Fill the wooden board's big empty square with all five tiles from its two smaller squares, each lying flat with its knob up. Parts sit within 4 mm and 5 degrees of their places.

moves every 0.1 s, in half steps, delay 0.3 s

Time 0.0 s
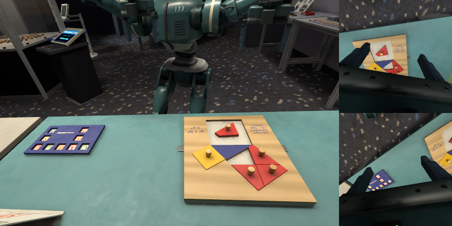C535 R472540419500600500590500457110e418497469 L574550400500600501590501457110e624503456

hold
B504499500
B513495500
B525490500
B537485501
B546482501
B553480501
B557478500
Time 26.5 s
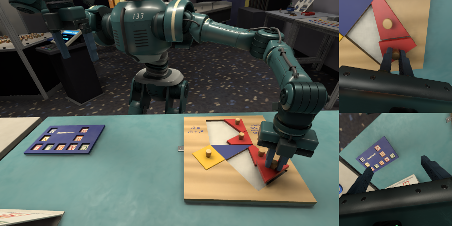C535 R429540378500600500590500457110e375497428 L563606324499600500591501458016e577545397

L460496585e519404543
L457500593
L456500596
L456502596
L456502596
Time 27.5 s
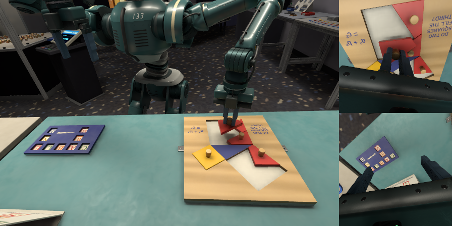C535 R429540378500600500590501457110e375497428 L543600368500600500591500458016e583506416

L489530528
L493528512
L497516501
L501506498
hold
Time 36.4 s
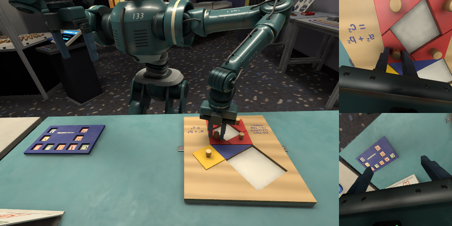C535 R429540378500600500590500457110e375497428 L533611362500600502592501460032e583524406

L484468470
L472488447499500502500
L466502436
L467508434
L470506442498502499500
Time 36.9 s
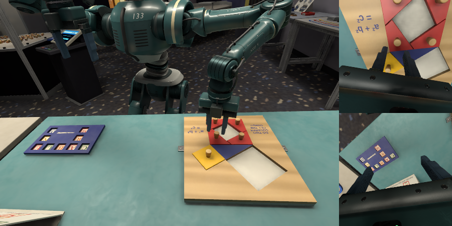C535 R429540378500600500590500457110e375497428 L530602357500600501591501460036e583524406

L477504456
L485502472
L494502489
hold
hold
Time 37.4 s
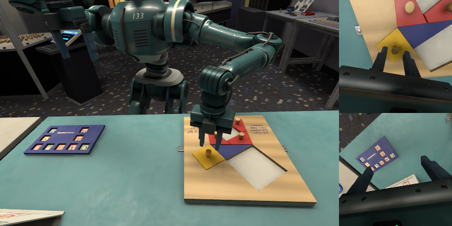C535 R429540378500600500590500457110e375497428 L522603342499600501591501458036e576548396

L500500500
hold
L500510500
L500528500
L500538500500500500492
L500536500
L500524500
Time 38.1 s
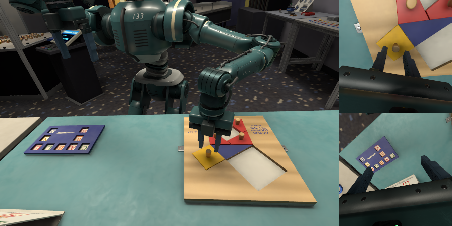C535 R429540378500600500590500457110e375497428 L522604341499600500591501458036e575550395

hold
L500502500
L500500500500500500481
hold
hold
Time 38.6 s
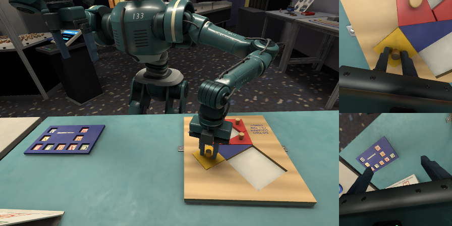C535 R429540378500600500590500457110e375497428 L522611341499600500591501459028e574552395

hold
L500496500
L500476500
L502454501
L507444509
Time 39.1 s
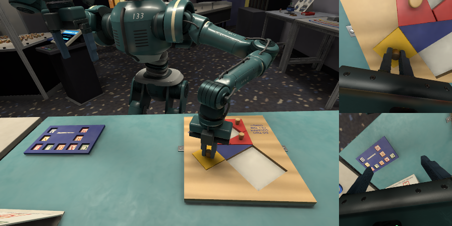C535 R429540378500600500590500457110e375497428 L522612341499600501591501459016e574552395

L516446519
L530462538
L545482558
L556492573e534348564
L562498582502502501500e517344570
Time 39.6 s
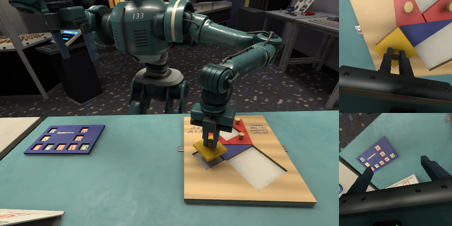C535 R429540378500600500590500457110e375497428 L524600343500600500591501459016e577546397

L559500578
L552506567
L540522549500500500500
L526536532
L512540518
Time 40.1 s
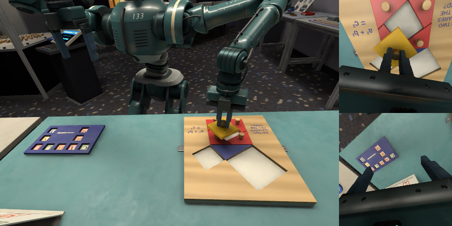C535 R429540378500600500590500457110e375497428 L539598362499600501591501458016e583511413

L504532506
L502518501
hold
hold
hold
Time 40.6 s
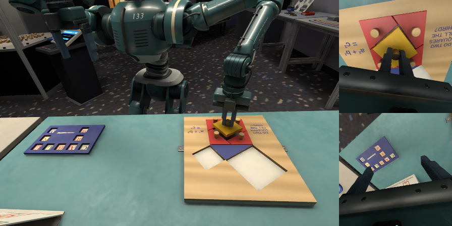C535 R429540378500600500590500457110e375497428 L545606370499600501591501458016e583506416

L500508500
L500518500500498500500
L500520500
L500516500
L500510500
L500506500
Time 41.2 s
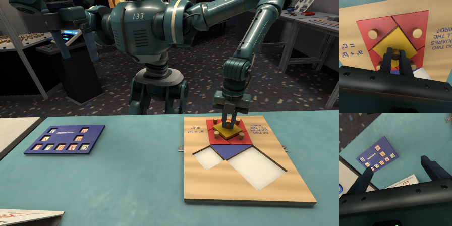C535 R429540378500600500590500457110e375497428 L545609370499600500591501459016e583507415

hold
hold
L500502500500500500512
hold
hold
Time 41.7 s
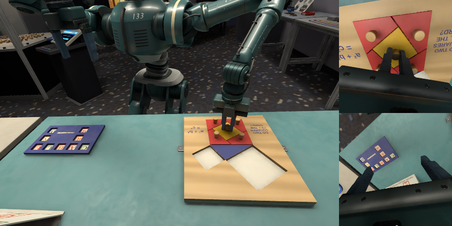C535 R429540378500600500590500457110e375497428 L545612370499600501591501459016e583509414

hold
L500496500500500500520
L500482500
L500464500
L500442500
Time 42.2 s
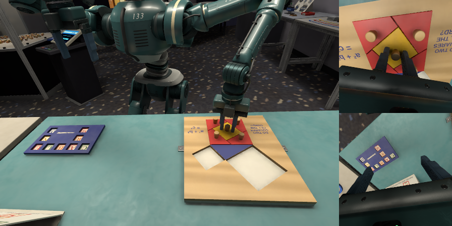C535 R429540378500600500590500457110e375497428 L545612370499600501591501459033e583509414

L502428505
L505422513
L509426521
L511438522
L511450522
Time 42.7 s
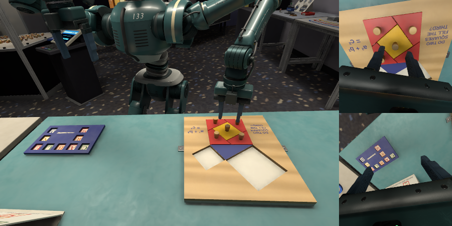C535 R429540378500600500590501457110e375497428 L545598371499600500591501459048e582502420

L508460516
L505470513
L503484508
hold
hold
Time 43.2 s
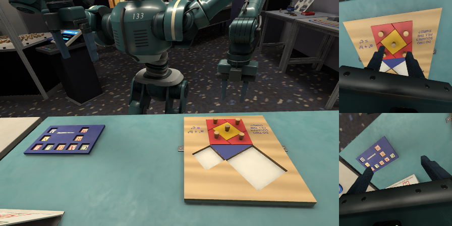C535 R429540378500600500590500457110e375497428 L548583376499600500591501459048e580492433

hold
hold
hold
hold
hold
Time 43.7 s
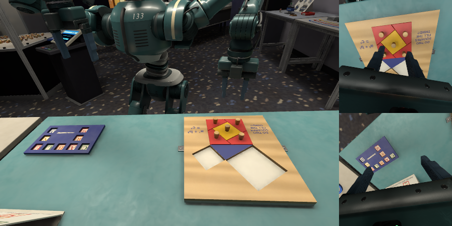C535 R429540378500600500590500457110e375497428 L548582377499600500591501459048e579491435

hold
hold
hold
hold
hold
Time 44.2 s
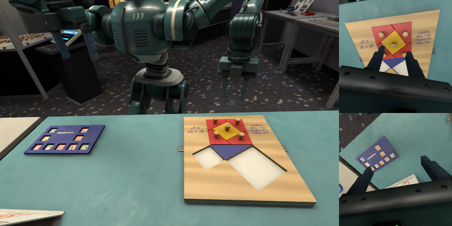C535 R429540378500600500590500457110e375497428 L548582377499600500591501459048e579491435

done
